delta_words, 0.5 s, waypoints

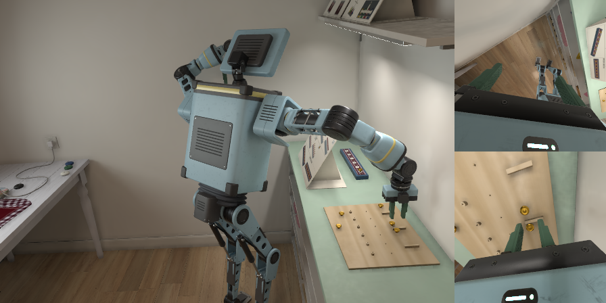R 573 802 1184, 0 100 1, 100 1 -8, 31. L -7 421 2083, 0 100 1, 71 0 -70, 110. Base. Camera 1670, -4 37 93, 100 10 0

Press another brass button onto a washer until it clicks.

R left 2 down 13 near 32 tipaway 0 L right 0 B500500500
